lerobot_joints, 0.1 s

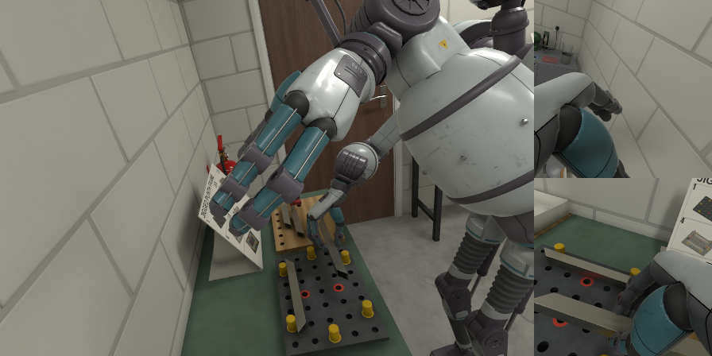R joints 39 31 -51 124 21 -81 69, 551 35 958, -1 34 -94, 100 1 -1, 19, tips 21 38 153, 33 77 155, 9 77 154. L joints 66 51 -14 114 16 -107 104, 708 501 1462, 81 -4 -59, -9 -99 -5, 119, tips 21 14 152, 30 -130 154, 6 -130 154. Torso joints 556. Base. Camera 676 799 1596, 3 -90 -44, -98 7 -19
{"right_j1.pos": 39.4, "right_j2.pos": 30.6, "right_j3.pos": -51.1, "right_j4.pos": 124.1, "right_j5.pos": 20.6, "right_j6.pos": -80.9, "right_j7.pos": 69.2, "right_grip.pos": 16, "right_thumb_x.pos": 21.0, "right_thumb_y.pos": 37.7, "right_thumb_z.pos": 152.9, "right_index_x.pos": 33.1, "right_index_y.pos": 76.9, "right_index_z.pos": 154.9, "right_middle_x.pos": 9.0, "right_middle_y.pos": 77.4, "right_middle_z.pos": 154.4, "left_j1.pos": 65.7, "left_j2.pos": 50.6, "left_j3.pos": -14.1, "left_j4.pos": 114.0, "left_j5.pos": 16.1, "left_j6.pos": -107.5, "left_j7.pos": 104.5, "left_grip.pos": 100, "left_thumb_x.pos": 21.4, "left_thumb_y.pos": 13.5, "left_thumb_z.pos": 151.9, "left_index_x.pos": 29.9, "left_index_y.pos": -129.6, "left_index_z.pos": 153.6, "left_middle_x.pos": 5.8, "left_middle_y.pos": -130.1, "left_middle_z.pos": 154.5, "t1.pos": 556.4, "forward.pos": 0.0, "left.pos": 0.0, "turn_left.pos": 0.0}

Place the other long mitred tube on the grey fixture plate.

{"right_j1.pos": 40.6, "right_j2.pos": 23.4, "right_j3.pos": -54.8, "right_j4.pos": 121.0, "right_j5.pos": 15.0, "right_j6.pos": -83.6, "right_j7.pos": 71.3, "right_grip.pos": 4, "right_thumb_x.pos": 24.2, "right_thumb_y.pos": 64.7, "right_thumb_z.pos": 143.8, "right_index_x.pos": 31.1, "right_index_y.pos": 62.1, "right_index_z.pos": 149.8, "right_middle_x.pos": 8.2, "right_middle_y.pos": 63.8, "right_middle_z.pos": 148.5, "left_j1.pos": 65.7, "left_j2.pos": 50.6, "left_j3.pos": -14.0, "left_j4.pos": 114.2, "left_j5.pos": 16.2, "left_j6.pos": -107.4, "left_j7.pos": 104.5, "left_grip.pos": 100, "left_thumb_x.pos": 21.3, "left_thumb_y.pos": 13.5, "left_thumb_z.pos": 151.9, "left_index_x.pos": 29.9, "left_index_y.pos": -129.6, "left_index_z.pos": 153.6, "left_middle_x.pos": 5.8, "left_middle_y.pos": -130.1, "left_middle_z.pos": 154.5, "t1.pos": 556.3, "forward.pos": -0.1, "left.pos": 0.0, "turn_left.pos": 0.0}
